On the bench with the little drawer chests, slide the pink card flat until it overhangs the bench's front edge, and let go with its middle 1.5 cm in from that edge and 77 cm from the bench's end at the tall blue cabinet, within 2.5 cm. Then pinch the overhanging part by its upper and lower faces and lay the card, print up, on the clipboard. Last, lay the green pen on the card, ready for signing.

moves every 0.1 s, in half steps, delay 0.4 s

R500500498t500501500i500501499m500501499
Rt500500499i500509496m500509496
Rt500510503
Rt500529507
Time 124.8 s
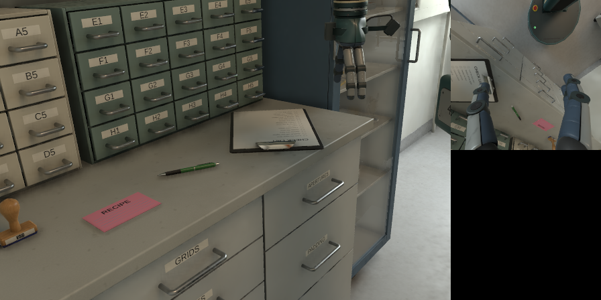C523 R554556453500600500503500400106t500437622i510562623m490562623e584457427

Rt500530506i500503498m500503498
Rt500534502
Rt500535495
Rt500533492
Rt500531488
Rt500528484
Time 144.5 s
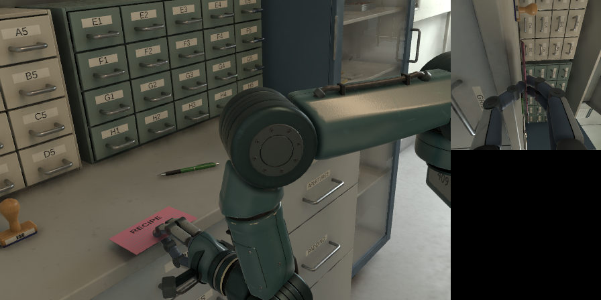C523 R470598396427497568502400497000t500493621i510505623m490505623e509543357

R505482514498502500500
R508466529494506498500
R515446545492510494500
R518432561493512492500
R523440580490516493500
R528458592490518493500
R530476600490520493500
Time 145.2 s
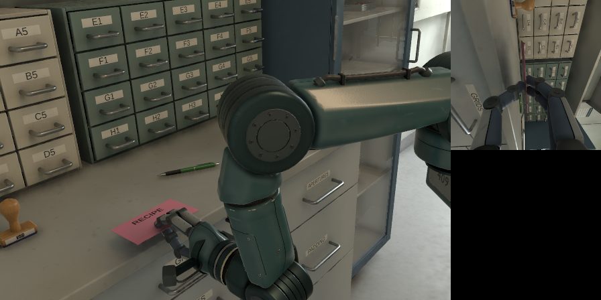C523 R471594399428498570501400499000t500493621i510505623m490505623e508537359

R530488604490522495500
R530494604490520495500
R532496604490520493500
R534496604490520493500
R536496602490520495500
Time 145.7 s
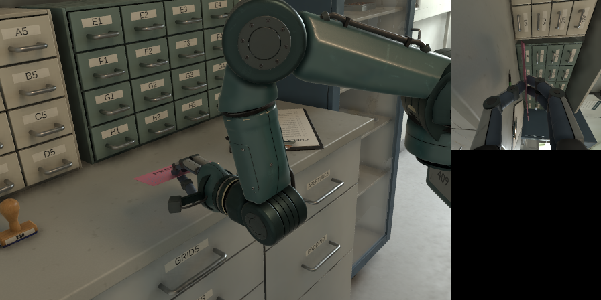C523 R477581420439510579494400508000t500493621i510505623m490505623e510518376

R540498601490520495500
R544498599490520495500
R546498597490520495500
R550498595490520497500
R554500594490520497500
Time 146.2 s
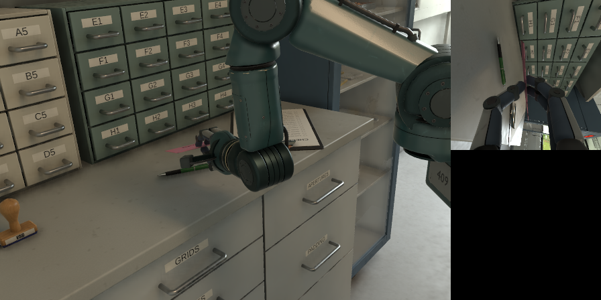C523 R486581448456520588492402518000t500493621i510505623m490505623e515512397

R556500592488520497500
R558500590488520499500
R563500588490520499500
R565500586490518497500
R565502586490518497500
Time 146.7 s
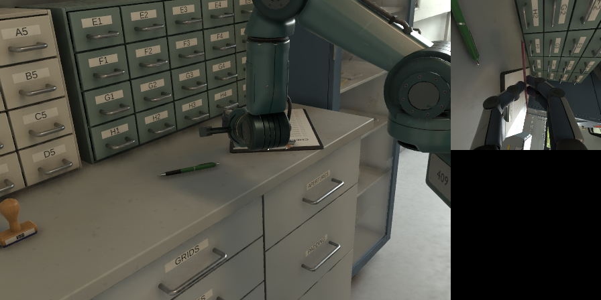C523 R499581475474530592493404529000t500493621i510505623m490505623e524508416

R565504584490520499500
R563506582490520499500
R556516570492514499500
R547528557494510500500
R534536540
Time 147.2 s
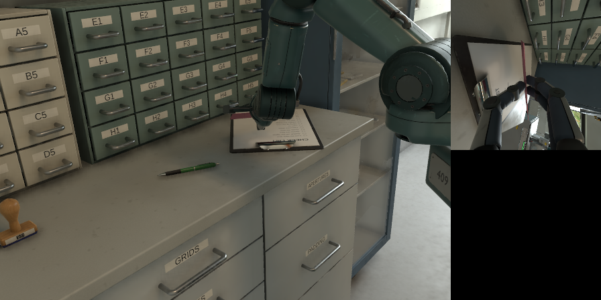C523 R516582499492539592497408539000t500493621i510505623m490505623e535506431

R520538525
R511532509
R504522500
R502512498500500500500
hold
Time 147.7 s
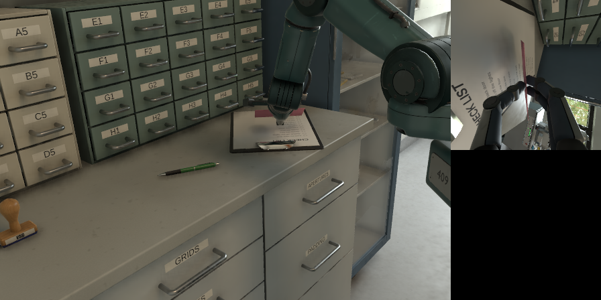C523 R529588517503545589502411545000t500493621i510505623m490505623e542511443

hold
hold
hold
hold
R502496496
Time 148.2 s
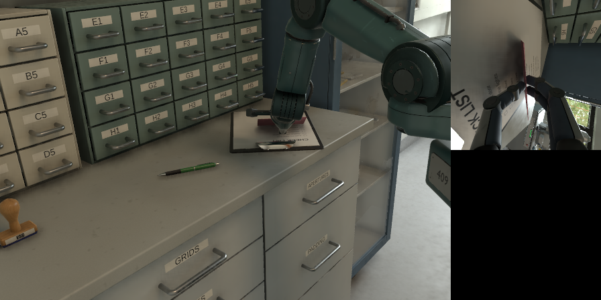C523 R530594518503545589502411545000t500493621i510505623m490505623e541516446

hold
Rt500509496i500491496m500491496
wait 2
R502502498494500500500t500505498i500495498m500496498
R502504496488500501500t500501500i500501500m500501500
R502504496480500501500t500499500i500502500m500502500
R502506498474500500500t500497500i500503500m500503500
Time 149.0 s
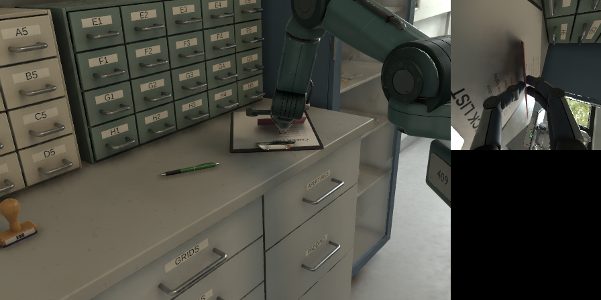C523 R530593518503545589502411545000t500493621i510505623m490505623e541516446

R502504498474500500500t500496500i500503500m500503500
R500502494478500501500t500491500i500509500m500509500
R499500482486500501500t500491500i500511500m500511500
R500498468494500502500
R502490466
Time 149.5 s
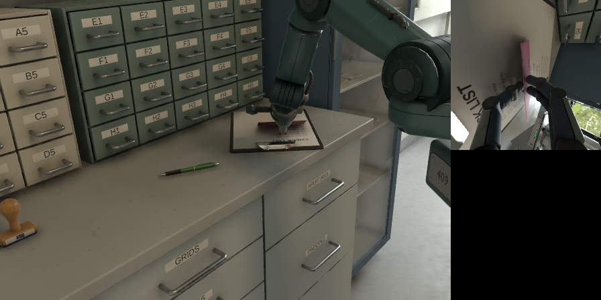C523 R530596518503559580502419559003t500490622i510507623m490507623e543513446

R502476470498500500500
R502456476
R501442482
R503448486
R503464490
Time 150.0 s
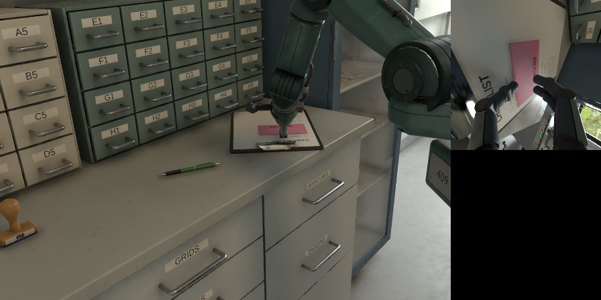C523 R530595512503566575502425566023t500481622i510518623m490518623e544509443

R502480496
R502490498
hold
hold
hold
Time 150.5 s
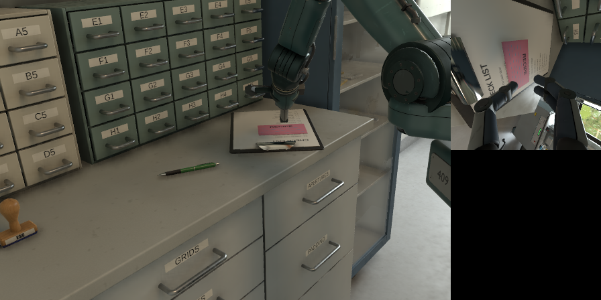C523 R530583508503567574502426567024t500481622i510518623m490519623e546500436

Rt500498501i500502501m500502501
Rt500487504i500513503m500513503
Rt500474504i500528503m500527503
Rt500463501i500538500m500538500
Rt500467497m500530498
Ri500521496m500521496
hold
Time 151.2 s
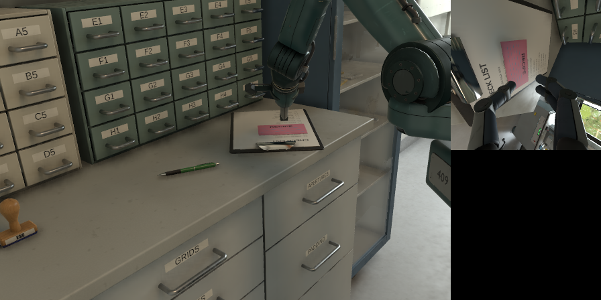C523 R530583508503567574502426567036t500474624i510525625m490525625e547499436

Ri500505498
hold
R496494494t500508500i500492500m500492500
R489486487t500511500i500488500m500488500
R485482485t500510499i500489500m500489500
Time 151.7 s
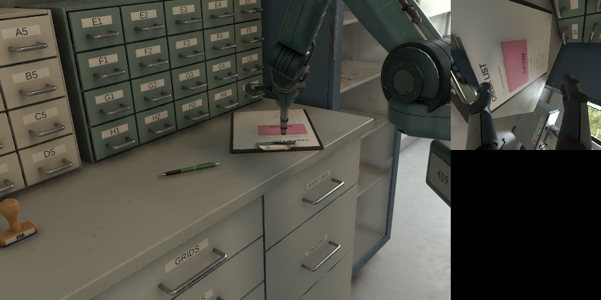C523 R530583508503567574502426567106t500437623i510562624m490561624e547499436

R485482485t500508499i500490499m500490499
R489486489t500507499i500490498m500489497
R494492494t500506500i500489495m500489494
Rt500506499i500488489m500487488
Rt500507496i500488487m500488488
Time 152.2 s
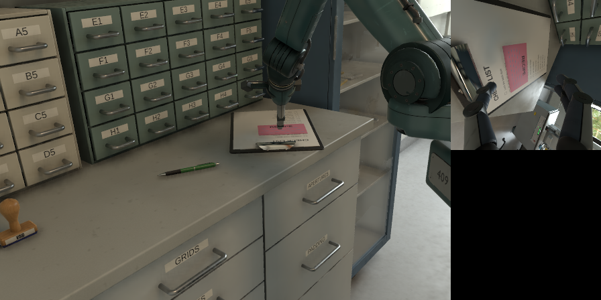C523 R527580506503567574502426567088t500448623i510551624m490550624e546498434

Rt500508493i500489490m500489491
Rt500509490i500490495m500490496
R498500500500498502500t500512489i500490499m500490499
R480500503498494506500i500495500m500495500
R453502507495486512500t500507496i500495500m500495500
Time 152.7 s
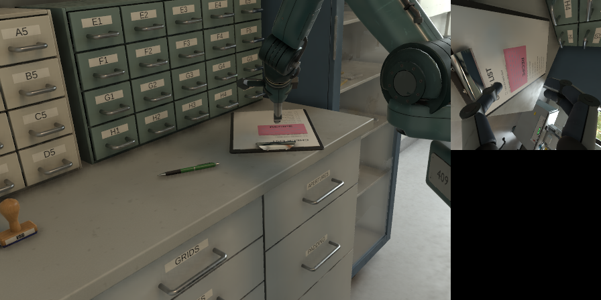C523 R526579505503567574502426567059t500458620i510532612m490531611e545497432

R425504509493476520500t500505499i500497500
R401506506491468523500t500505500
R382508497484460525500t500506500i500500499m500500499
R371508484479454523500t500507499i500499499m500499499
R372508468475450518500t500502500i500499500m500499500
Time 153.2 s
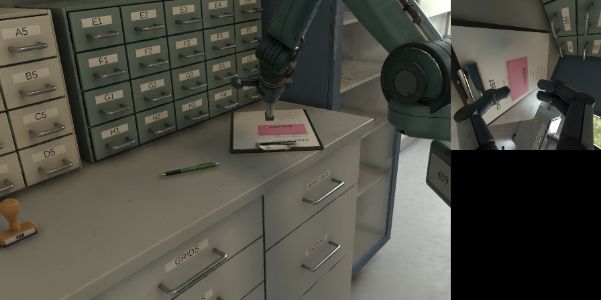C523 R518580506493569572501427569035t500472608i510522609m490521609e544498433

R381510450469446514500t500500499i500499500m500499500
R400512438466446504500t500502498i500496499m500497499
R424516427464450492500t500500499i500499500m500500501
R443516418463460486500t500501501i500500501m500501501
R457510415461478480500
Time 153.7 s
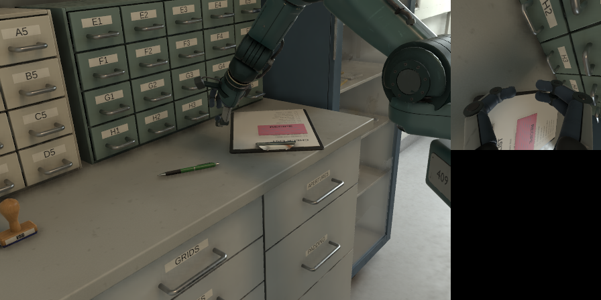C523 R485583502454575548485440579026t500479608i510520609m490519609e540505438

R473504418468494472500i500501500m500501500
R490500429476504464500i500501500
R504498444484510461500
R515496457492516461500
R520494467498520466500
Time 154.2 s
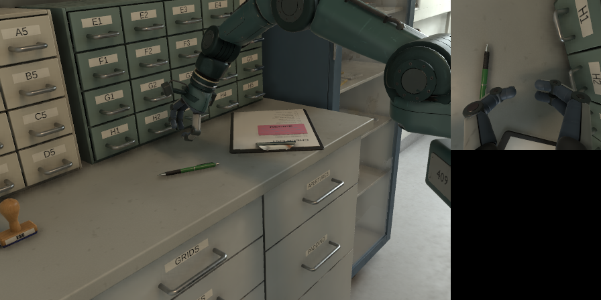C523 R467587481455589504453473584025t500480608i510519609m490519609e533516441

R521490477502520470500
R519490483503516476500
R517492489505512484500
R512494493504508492500
hold
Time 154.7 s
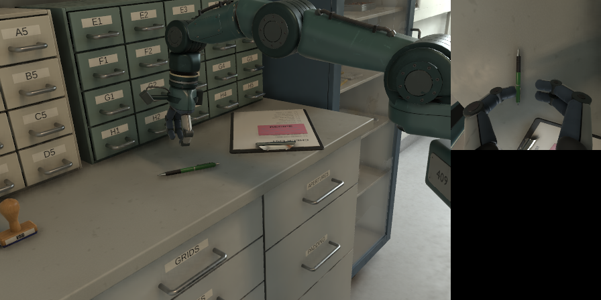C523 R470587469487599498460496592025t500480608i510519609m490519609e524525435

hold
R502498498500500500500
hold
R502502498e503508510
R504512498e503504510
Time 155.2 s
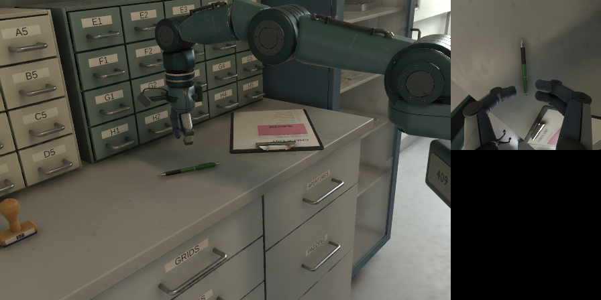C523 R472586467497600502468497595025t500480608i510519609m490519609e522527433

R504522498e500504502
R502530496
R502534496
R502530498
R502524498
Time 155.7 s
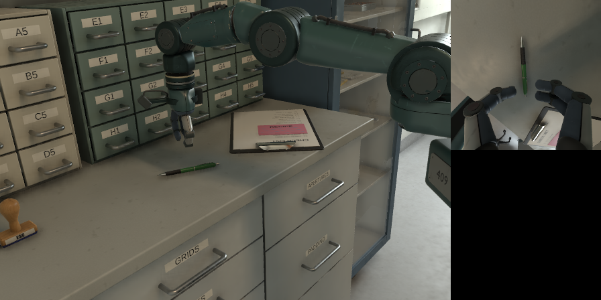C523 R472588467497600502468497595025t500480608i510519609m490519609e522528434

hold
R504502498
hold
hold
R506510496498500498500
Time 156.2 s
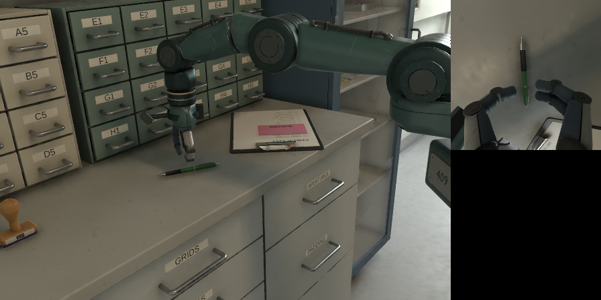C523 R472596467497600502468497595025t500480608i510519609m490519609e522531434

R510524497
R510530497
R508526497
R506522496
R504518498
